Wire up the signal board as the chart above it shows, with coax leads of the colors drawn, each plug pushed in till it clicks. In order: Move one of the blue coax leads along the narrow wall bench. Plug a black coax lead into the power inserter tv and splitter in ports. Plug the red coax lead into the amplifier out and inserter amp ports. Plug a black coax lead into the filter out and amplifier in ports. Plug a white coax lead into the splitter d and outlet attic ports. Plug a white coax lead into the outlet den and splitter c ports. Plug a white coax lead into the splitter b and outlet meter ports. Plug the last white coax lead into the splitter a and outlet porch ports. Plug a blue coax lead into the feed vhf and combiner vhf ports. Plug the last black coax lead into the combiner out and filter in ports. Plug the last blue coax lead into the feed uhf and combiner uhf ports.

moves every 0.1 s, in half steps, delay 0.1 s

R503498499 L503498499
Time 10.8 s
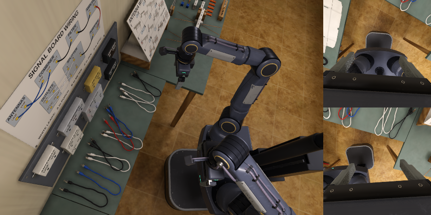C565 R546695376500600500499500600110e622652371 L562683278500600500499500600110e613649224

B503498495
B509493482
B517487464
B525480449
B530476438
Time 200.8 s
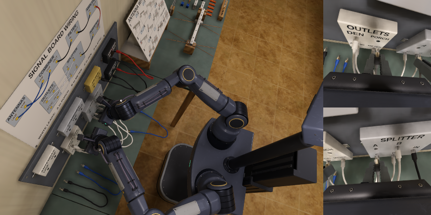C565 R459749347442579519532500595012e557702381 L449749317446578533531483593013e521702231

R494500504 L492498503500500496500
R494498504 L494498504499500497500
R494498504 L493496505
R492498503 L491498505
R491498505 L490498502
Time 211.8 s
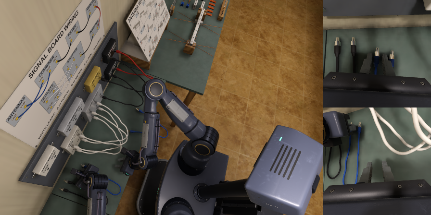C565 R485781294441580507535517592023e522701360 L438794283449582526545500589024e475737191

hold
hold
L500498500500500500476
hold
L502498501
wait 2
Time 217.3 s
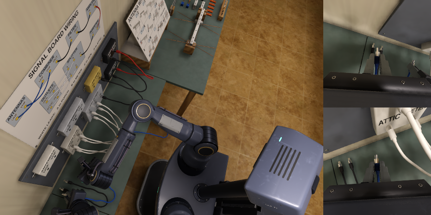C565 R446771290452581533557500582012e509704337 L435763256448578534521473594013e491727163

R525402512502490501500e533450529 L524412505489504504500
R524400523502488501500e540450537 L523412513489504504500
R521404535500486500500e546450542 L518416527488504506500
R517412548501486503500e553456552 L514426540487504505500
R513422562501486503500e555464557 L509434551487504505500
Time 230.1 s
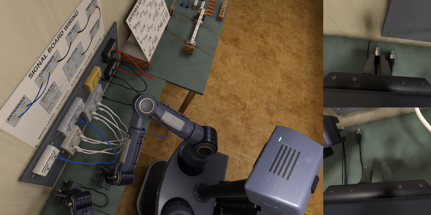C565 R459781277442581510534513593021e512701342 L423785260446582519529497596012e481731177

R452500488512510494500 L497490450517484497500
R440500487511510496500 L496488443520480496500
R428502483508508497500 L496490438521478497500
R421502480507506499500e479538443 L496490443521480497500e541518451
R427504480504504500500 L497490450517482497500e538520458
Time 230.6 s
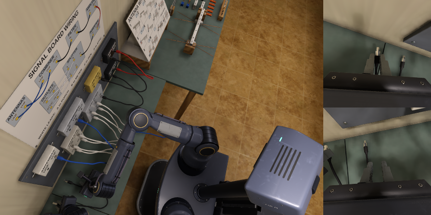C565 R441782273448582523542502591021e506707325 L421783244444579524511478597012e492733162

R441506485503502499500 L498492457514486498500
R460506492 L500494471510490498500
R478506496502500501500 L502496483507492499500
R489502499 L500496491
hold
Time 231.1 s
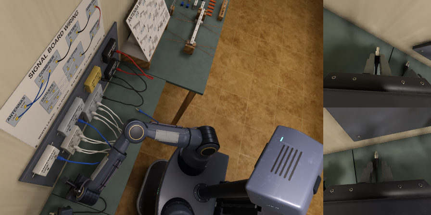C565 R431784270449582525544499590021e504713317 L421782237443578526501469595012e497735156

hold
L504498502
R501500503
R494510504500504500500
R488520506500506500500
R486532506499506502500
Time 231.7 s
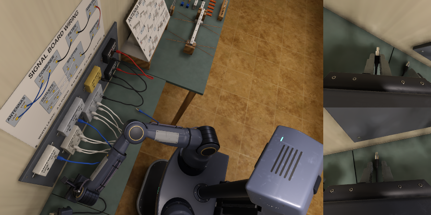C565 R429786271449582526545499589021e503715315 L421782237443578526501469595012e497735156

R482538509499506502500
R488532507
R496520505500502500500
R501508503
Re499512502
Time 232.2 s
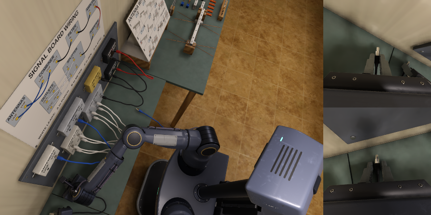C565 R426793272450582528548500588021e503719313 L421782237443578526501469595012e497735156

hold
hold
hold
R502498501500500500479
hold
hold
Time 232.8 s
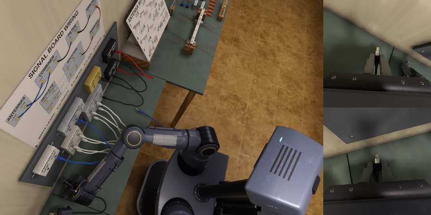C565 R426794272450582528548500588021e503721313 L421782237443578526501469595012e497735156

hold
hold
hold
R502496501
R502484501 L502492501
R502470501 L502484501
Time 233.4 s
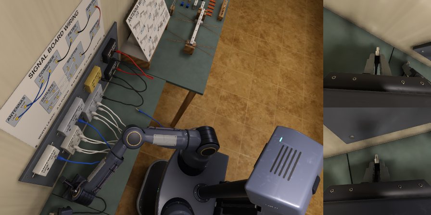C565 R426793272450582528548500588012e503721313 L421782237443578526501469595012e497735156

R506458501 L506472501
R513454500 L513462500500502500500
R529442496499498502500 L529448496
R546434491 L544438492497502501500
R562428490497500501500e516448528 L562432490497504501500e531458477
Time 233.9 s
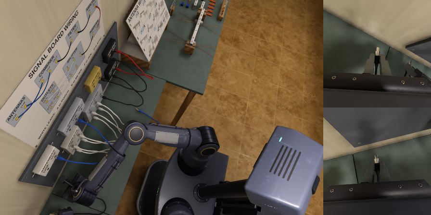C565 R430781271449581527547500588012e504713316 L425772236443578527502469595012e499729155

R574426489e519446529 L573428491e539458474
R579426492497498501500e522444528 L579430492498504499500e541456475
R584428492e525442526 L582432495497504501500e544452479
R587430495500498500500e528444525 L583434498497504501500e543454481
R585430499500498500500e529446523 L581434501498504499500e540458486
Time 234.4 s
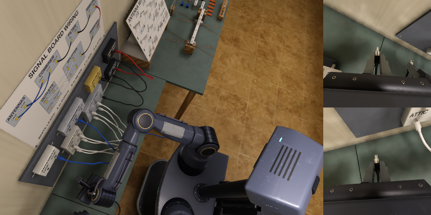C565 R450762268447581525546503589012e509697324 L444754234443578527506471596012e509717148

R584428505497498501500e533446527 L581434508498504499500e536458491
R584428509497498501500e538446532 L581434512497504501500e530458497
R581428517497498501500e543448534 L576432521497506501500
R575428525497498501500e547450540 L572432530497506501500
R570424538497498501500e557450552 L568432544497508501500
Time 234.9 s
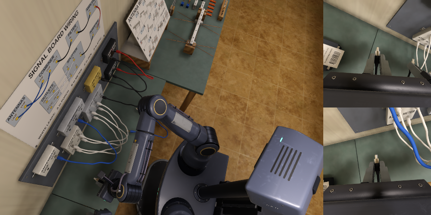C565 R473741271445581522543505590012e522680334 L466735238444578528511474596012e519703147

R564426551496496503500e564454560 L560434555497508501500
R551430565496496503500e574460571 L546436571497508501500
R539436576497496501500e582468575 L533442583497508501500
R525442587497496501500e588476580 L521450595497508501500
R514450596496496503500e592486580 L510456600497508501500
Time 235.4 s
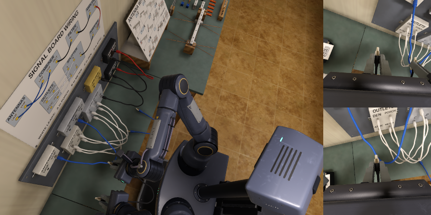C565 R484725286443580517540509591012e538671349 L477721254445578529517476596012e514688158

R503460599496496503500e592496576 L499464604499506502500
R496468600496496503500e586506566 L494474604499506502500
R492474600e578516560 L487480605499508502500e473456598
R486478602497498501500e567524554 L483484605499508502500e450484600
R482484602497498501500e557530552 L480490606499506502500e435504602
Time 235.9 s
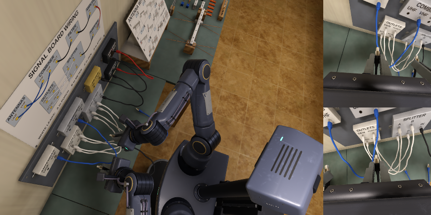C565 R484716313441580513537512592012e561671368 L475713282446579530523479595012e510668183

R481488604498498504500e551536551 L478494609499506502500e433514607
R482494602498498504500e542540547 L477500607498506504500e442522607
R481496600499498502500e533544542 L476504604498506504500e451526605
R479500599499498502500 L476510604499506502500e460530605
R476504600499498502500 L474514605e467532606
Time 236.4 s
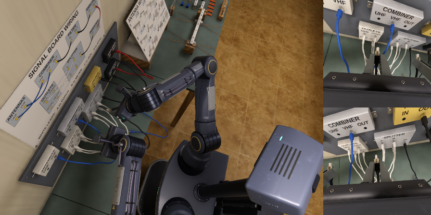C565 R478714340439579510534515593012e574681381 L469713310447578532528481594012e495671211

R474510596497498501500 L468518602499504502500e475536603
R471514584497498501500 L466520593499504502500e483536591
R467516568499498502500 L464522574499504502500e486536575
R466514548 L465520554
R469512527 L468516534
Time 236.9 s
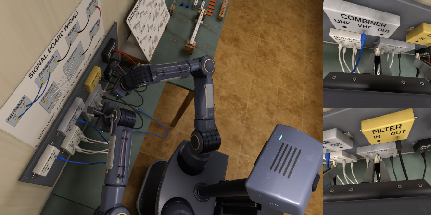C565 R470718363438579506532517593012e576692388 L460717334447579532531483594012e489679236

R477508511 L476512517500502500500
R488502501
L496502498
hold
hold
L502498496
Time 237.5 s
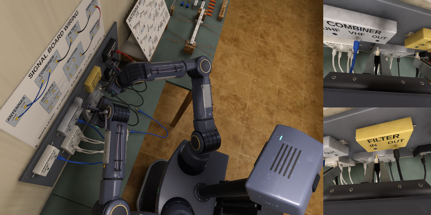C565 R465720366438578507532517593012e572694389 L456720338447579532532483593012e488683241

hold
L503498495
R503498495 L502498492
hold
L502498496
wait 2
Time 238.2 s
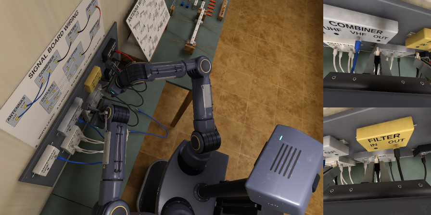C565 R465720366438578507532517593012e572693389 L456719337447579532532483593012e488683240

R499496497 L499498497
R496496500499500502500 L496498498
R493498501 L491498500
R491498500 L490498502
R491498500 L490498502501500503500
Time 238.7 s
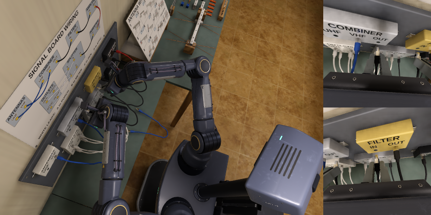C565 R464719366438578506532518593012e572694389 L455719338447579532532483593012e488683241

R491498500 L491498500
R490498502 L491498500
R490498502 L490498502
R491498500 L490498502
R491496500 L491498500
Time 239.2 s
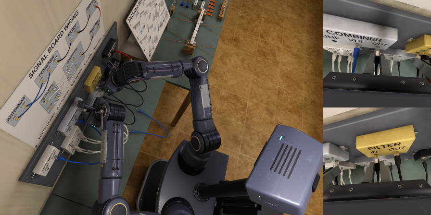C565 R461719367438578506532518593012e569694388 L451719339446578532532483593012e488684242

R490498502 L490498502
R488498503 L488498503
R485498504 L486498502
R485498504e485508499 L485498504
R482498505e485508499 L482498505
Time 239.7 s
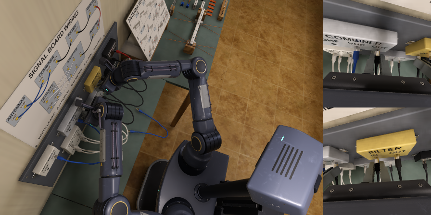C565 R460719368439579506532518593012e566695388 L450719339447579532532483593012e488685244

R480498504e487508500 L480498504
R483498503 L480498506
R488498503501500503500 L488498501502502501500
R493498501 L493500501
R496498498501500503500 L498500499503500499500
